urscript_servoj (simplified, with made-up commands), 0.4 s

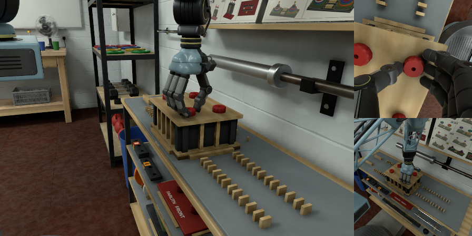R joints 51 43 45 126 -59 34 -146, 571 -140 159, 0 1 -100, -100 -7 0, 38, tips 0 -30 175, 30 26 177, 0 31 178, -30 26 177. Torso joints 584. Camera 180 -800 389, 44 83 -33, 88 -47 1
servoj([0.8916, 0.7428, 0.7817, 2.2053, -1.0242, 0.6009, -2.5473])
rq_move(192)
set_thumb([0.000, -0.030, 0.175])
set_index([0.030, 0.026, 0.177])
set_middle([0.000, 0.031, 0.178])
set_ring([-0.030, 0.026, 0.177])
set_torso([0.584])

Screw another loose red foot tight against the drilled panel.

servoj([0.8728, 0.7280, 0.7566, 2.2112, -1.0057, 0.5780, -2.4490])
rq_move(218)
set_thumb([0.000, -0.010, 0.169])
set_index([0.030, 0.018, 0.175])
set_middle([0.000, 0.017, 0.175])
set_ring([-0.030, 0.018, 0.175])
